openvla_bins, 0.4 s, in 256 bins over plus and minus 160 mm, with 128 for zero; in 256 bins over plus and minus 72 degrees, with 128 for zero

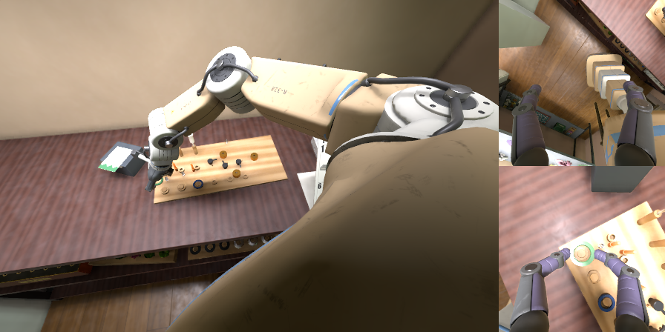R -327 51 680, -45 41 79, 31 -76 57, 34, tips 0 -25 145, 0 26 146. L -461 176 103, 0 60 80, 67 -60 44, 126, tips 0 75 146, 0 -74 147. Base. Head -48 53. Camera 1468, 0 -60 -80

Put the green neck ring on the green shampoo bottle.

128 128 128 128 128 128 38 128 128 128 128 128 128 127 128 128 128 128 128 255 128 128 128 128 128 128 128 128 127 128 128
